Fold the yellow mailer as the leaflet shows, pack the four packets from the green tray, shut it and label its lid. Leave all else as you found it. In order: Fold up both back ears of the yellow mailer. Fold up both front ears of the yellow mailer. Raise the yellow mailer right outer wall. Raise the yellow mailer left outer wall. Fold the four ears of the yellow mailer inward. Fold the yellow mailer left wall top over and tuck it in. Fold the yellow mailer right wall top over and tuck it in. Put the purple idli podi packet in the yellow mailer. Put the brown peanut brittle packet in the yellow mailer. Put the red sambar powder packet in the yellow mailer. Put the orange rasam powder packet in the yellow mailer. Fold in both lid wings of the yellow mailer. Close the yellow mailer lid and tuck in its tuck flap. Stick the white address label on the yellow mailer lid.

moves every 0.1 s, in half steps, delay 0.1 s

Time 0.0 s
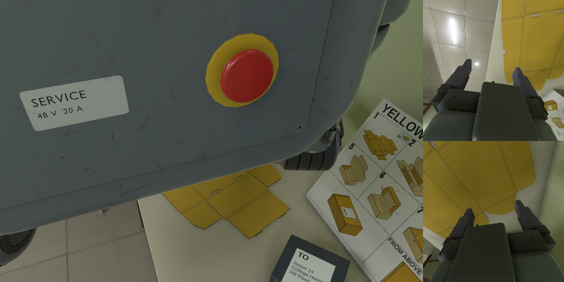C539 R545636453500600500594500534094e539591364 L450623407500600500594500534094e424591323

hold
R500494500 L500494500
R500482500e500482500 L500482500e500482500
R500466500e500464500 L500466500e500464500
R500454502e500456500 L500454502e500456500
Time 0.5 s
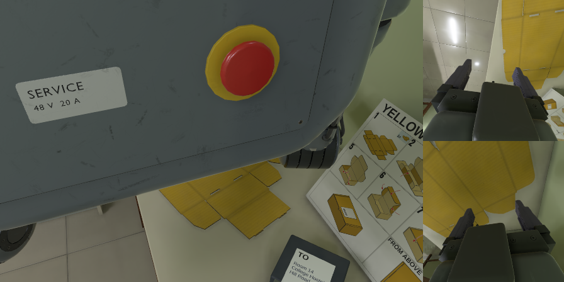C539 R545632453500600500594500534094e539587364 L450619407500600500594500534094e423587323

R500450500e500458502 L500450500e500458502
R500452500e500460500 L500452500e500458502
R500458500e500460500 L500460500e500460500
R500462500e500460500 L500462500e500460500
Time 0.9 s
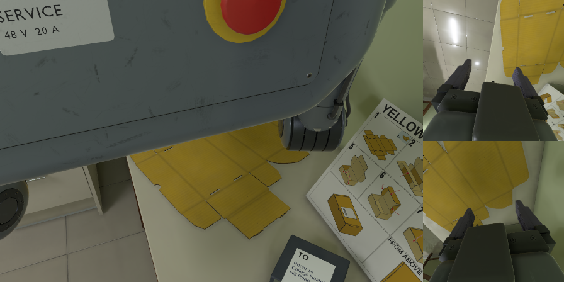C539 R545621453500600500594500534094e539578364 L450609407500600500594500534094e423578324

R500462500e500460500 L500460500e500460500
R500468500e500460498 L500466500e500460498
R500482500e500468498 L500482500e501468496
hold
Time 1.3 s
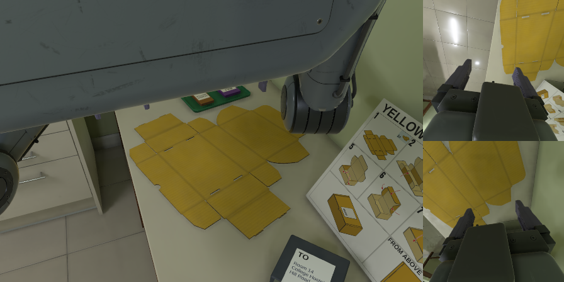C539 R546614453500600500594500534094e539569364 L450602407500600500594500534094e424569323

hold
hold
hold
hold
R496500499
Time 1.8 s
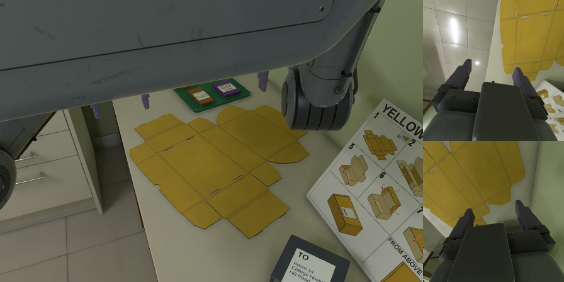C539 R545615453500600500594500534094e539569364 L450602407500600500594500534094e424569323

R488504498500500498500
R471512493
R454518485499500496500e493504484
R433526477499500494500e492504478
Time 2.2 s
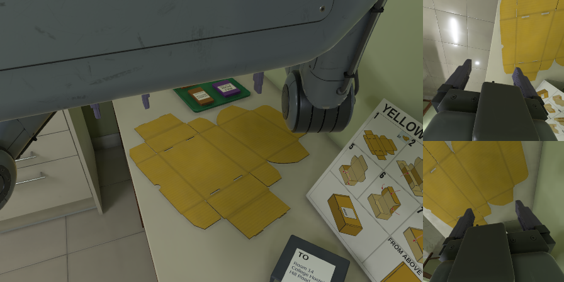C539 R539617452502600500594498534094e539570362 L450602407500600500594500534094e424569323

R418532469501500494500e493504472
R406536458e492506468
R398538448502500500500e490506466
R393536439e490504466
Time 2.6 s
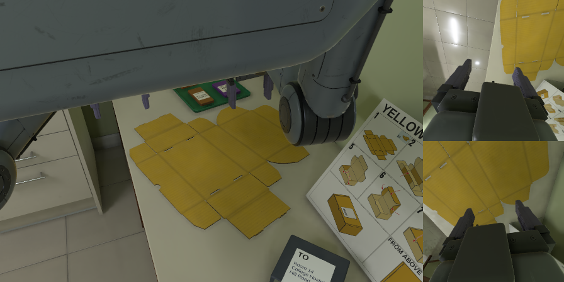C539 R519625443505600501594495534094e537571355 L450602407500600500594500534094e424569323

R397532432499500504500e490502466
R407528432499500506500e490502468
R420522436499500506500e491502474
R439516448499500506500e492502478
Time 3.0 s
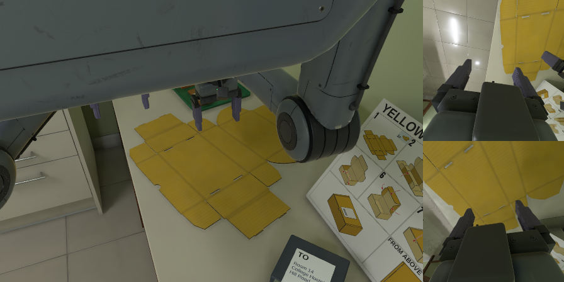C539 R499631428502600501594497534094e536571348 L450602407500600500594500534094e424569323

R460510464499500506500e493500484
R481504482
R495500495
hold
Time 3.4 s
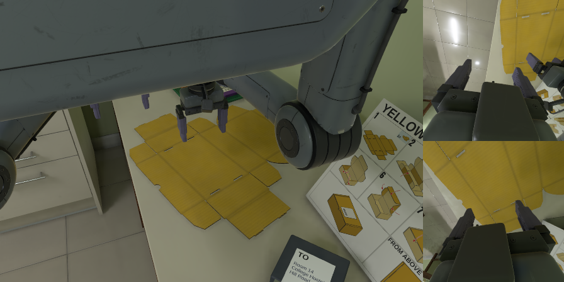C539 R493632423500600500594500534094e535571346 L450602407500600500594500534094e424569323

R500500500
hold
B500501499
B502503493
B505506485
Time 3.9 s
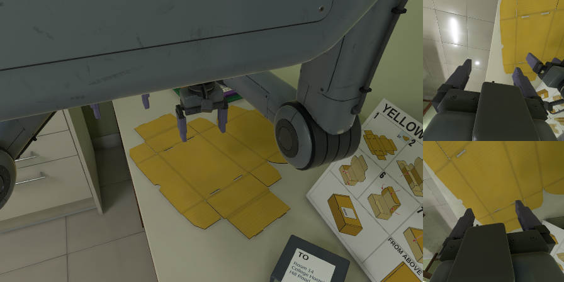C539 R493632423500600500594500533094e535571346 L450602407500600500594500533094e423569324

B507509477
B510512470
B512515462
B514517455
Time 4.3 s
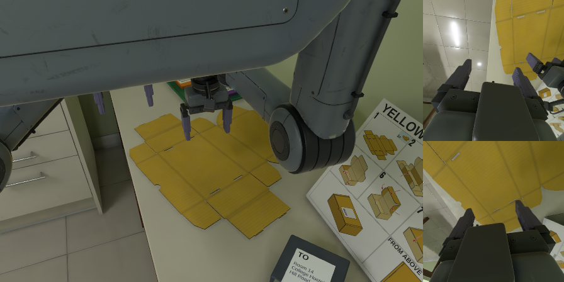C539 R497632424500600500597500524094e531571343 L452602412500600500597500524094e418569331

B517520449
B519523443
B521525437
B522526431
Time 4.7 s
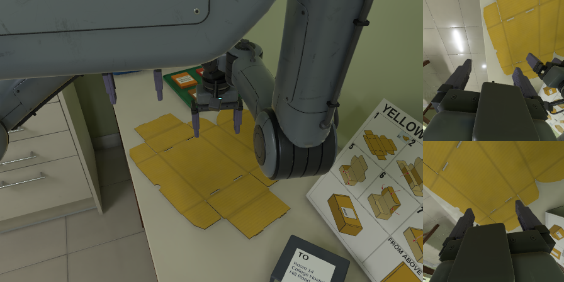C539 R504632425500600500600500507094e524571339 L458602420500600500600500507094e410569347

B524527427
B525529424
B526530422
B526530420
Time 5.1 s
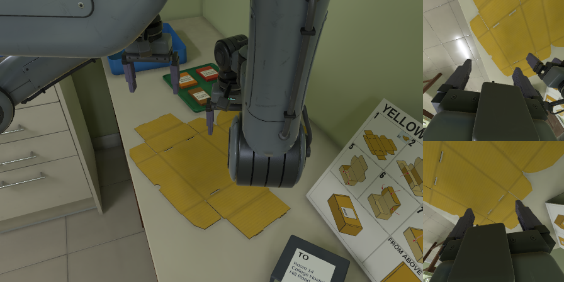C539 R513632424500600500599500484094e513571336 L467602430500600500599500484094e404569370

B527531419
B527531418
B527531419
B527530420
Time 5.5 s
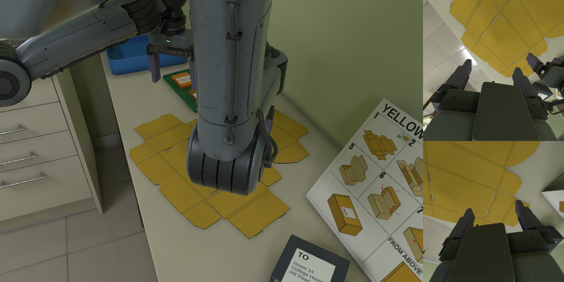C539 R523632420500600500592500460094e501571335 L480602438500600500592500460094e404569395

B526530422
B525529425
B523527429
B522525434
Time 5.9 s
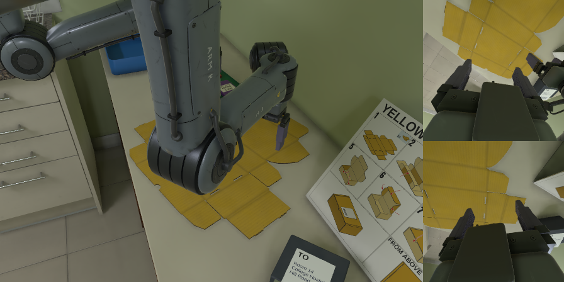C539 R531632415500600500580500440094e490571337 L493602442500600500580500440094e409569418

B520524439
B518522444
B516519450
B514516457
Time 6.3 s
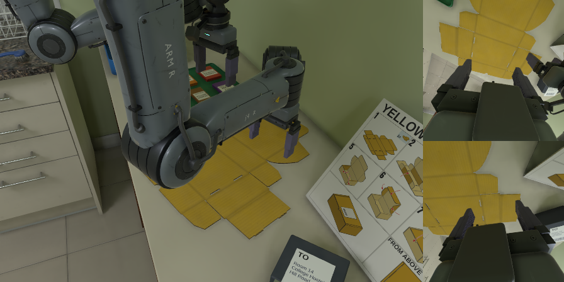C539 R536632410500600500568500427094e482571340 L504602443500600500568500427094e417569434

R501500498 B511514464
B509512471
B506508479
B504505487
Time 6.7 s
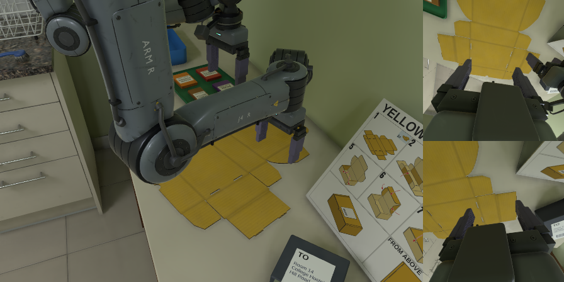C539 R538632407500600500561500421094e478571342 L509602443500600500561500421094e422569442

hold
hold
hold
hold
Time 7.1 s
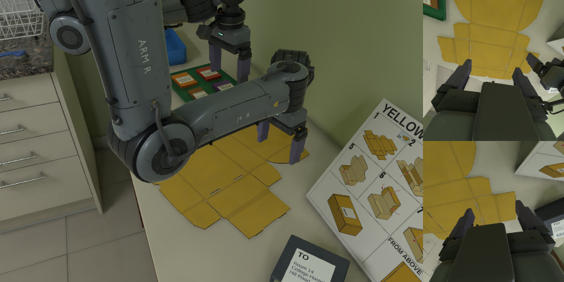C539 R538632406500600500560500420094e478571343 L510602442500600500560500420094e422569442

hold
R504512500500500500460 L478534533500500500460
R510524498500500500460 L456568565500500500460
R510530498500498500460 L446580580500498500460
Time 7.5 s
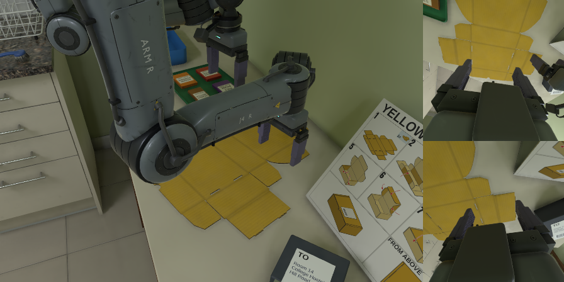C539 R540635406500600500560500420088e480571342 L505609449500600500560500420094e417570442

R512530499500498500460 L450578577
R514528499500500500460 L450578577500500500460
R513528498500500500460 L450578577502500501460
R511528497500498500460 L448578577502498501460
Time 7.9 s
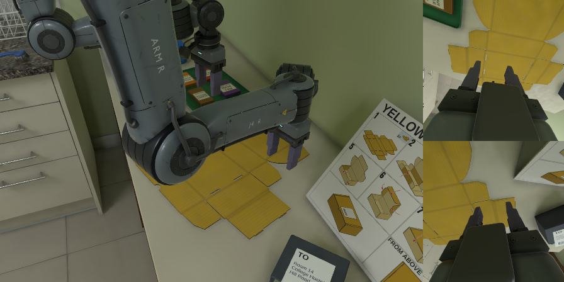C539 R542641405500600500561500421054e484571341 L494627467500600500561500421042e408571441

R513528498500498500460 L450578577501498498460
R512528499500500500460 L450578577
R512526499500500500470 L452574574
R510522498 L460558558
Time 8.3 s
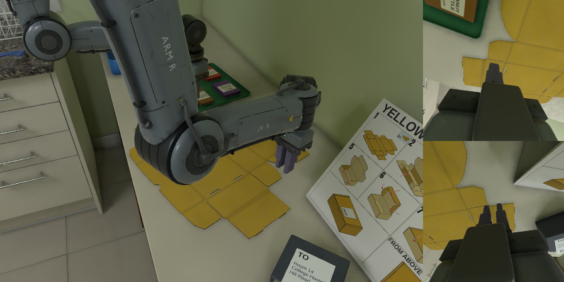C539 R545648405500600500562500421002e489571341 L483644484500600499561499421000e406571439

R507514499 L474540541
R503508499 L487520520502498501500
L495508509
hold
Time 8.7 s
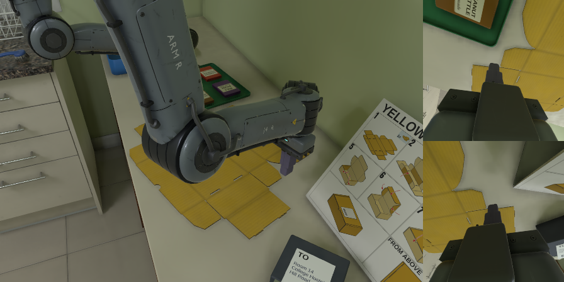C539 R546650405500600500562500421000e490570341 L479650489500600500562500422000e406571441

hold
hold
R494542506 L503542495
R488582510 L506580492500502500500
R491576509 L507574490
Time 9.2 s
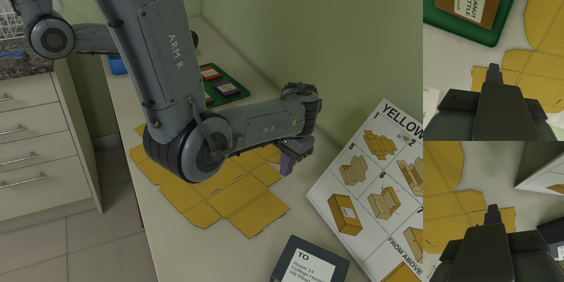C539 R545656406500600499562500421000e494570342 L479656489500600500562500422000e409571443

R493548510 L507546490
R487522516 L507524490
R482506522504500502500 L508508489
R485496519519500515500
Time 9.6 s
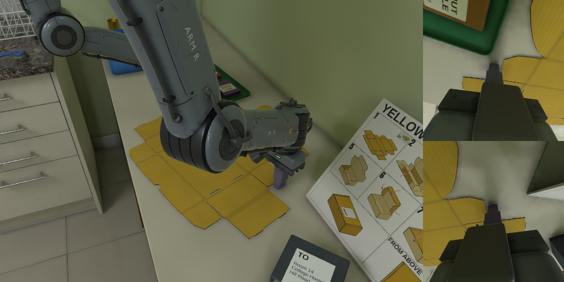C539 R543665408500600500561499421000e496569344 L481665487499600501562501421000e411571444

R490488510537500529500e480504516 L507504490
R497480501550500538500e503498524
R495476504556500543500e537490533
R486466518541500533500
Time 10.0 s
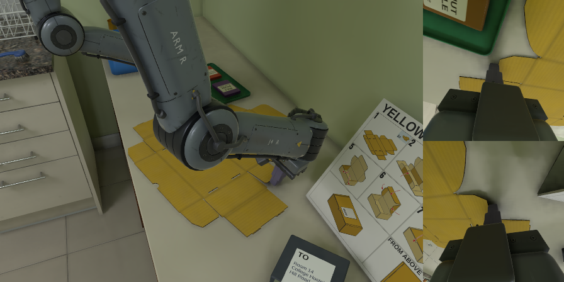C539 R541662410478593528557536426000e497569349 L481665487499600501562501421000e412571444

R478458529521498516500
R468466539498498499500
R459476546482498486500
R455486555469500477500
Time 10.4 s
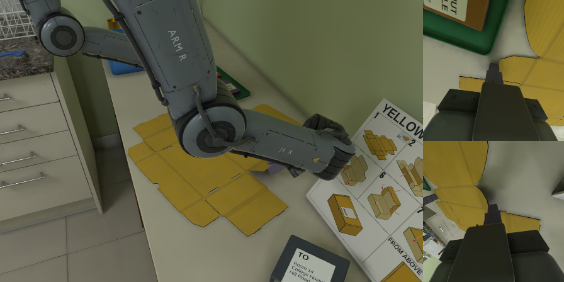C539 R538653415471588537554547430000e491569352 L481665487499600501562502421000e411571444

R458492553460500469500
R466496547462500469500
R459512551468500474500
R463532544475500480500
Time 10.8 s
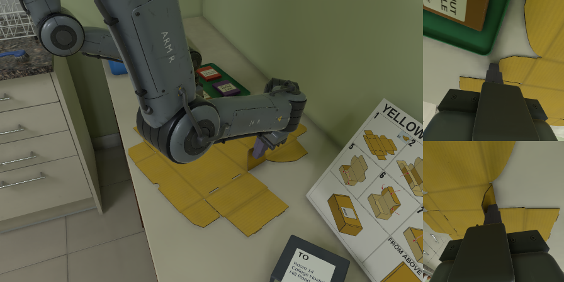C539 R528653428490599512561515422000e489570351 L481665487499600501562501421000e412571444

R471548532482500486500
R483548518491500491500
R494534508496500495500
R499520502 L508504489
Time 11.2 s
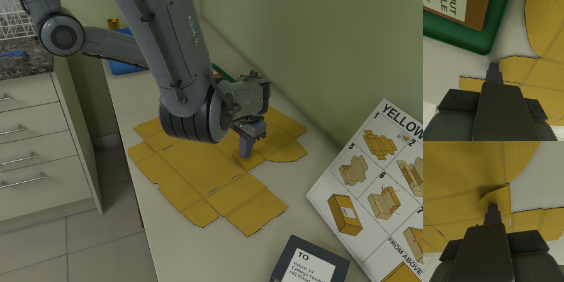C539 R522662434500600500562500421000e495568358 L481665487499600501562501421000e412571444

R500516500 L511504483
L515498481484500487500
L514488482467500473500
L512480482455502465500e549494463
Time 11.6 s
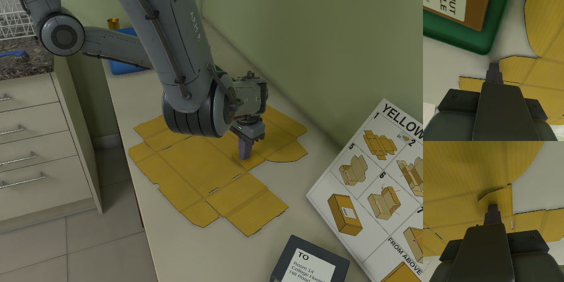C539 R523662434500600499562499421000e495567359 L482664487505600494562492422000e414571440

L508480484450502462500e563488497
L513480480452502463500e563486527
L521470468467500473500e543488516
L530464457484500487500e522494489
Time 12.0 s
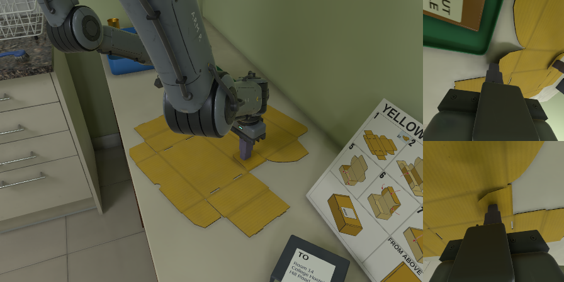C539 R523662434501600499561499421000e495568359 L483659485529588463555453431000e426568442

L538470445504502502500e495502463
R494516499 L539478444518502514500e463510458
L528480460529500522500e444512473
R494516499502500501500 L528486465533500527500
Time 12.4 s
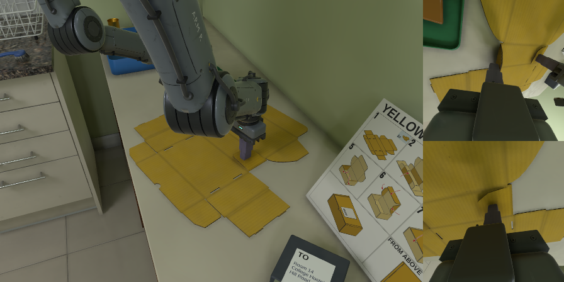C539 R523662434500600499561499421000e495567359 L490653475524592468556460428000e419570435

L534496457534500525500
L539510448531500523500
L537528447525502520500
L529544459519502515500
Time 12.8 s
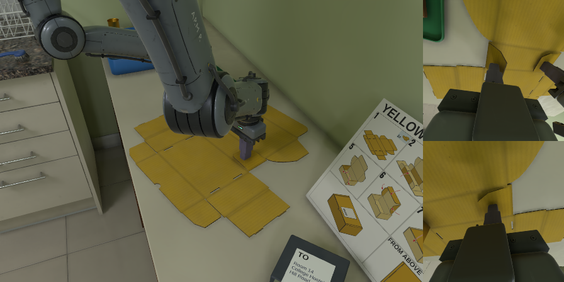C539 R523662434500600500561500421000e495567359 L498654465506599492562490422000e415570443

L518548475513500509500
R494514499 L507538488
R494512499 L503524495
hold
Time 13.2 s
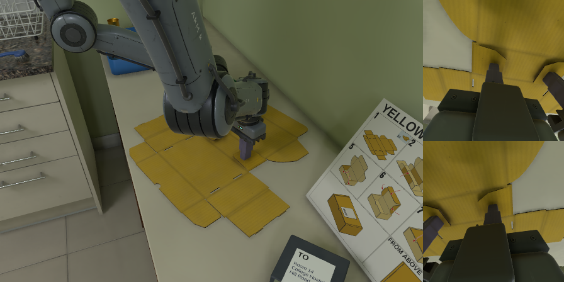C539 R523662434500600500561500421000e495567359 L502662461500600500562500421000e421569446

L499512497
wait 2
R506476485 L486476513
R521444466 L471444532
R544440439 L454442557
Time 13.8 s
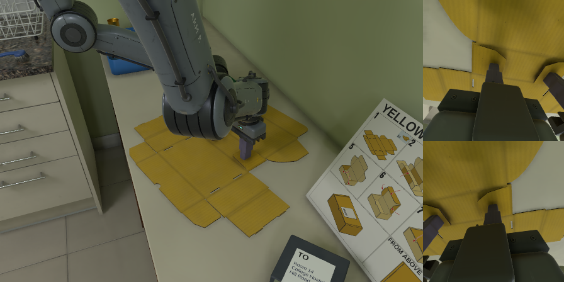C539 R524658432500600500561500421000e493569354 L500658463500600500562500421000e416570446

R552460423 L440462566
R515490408 L416490535
R465514400 L395514489
R439526393 L383526465
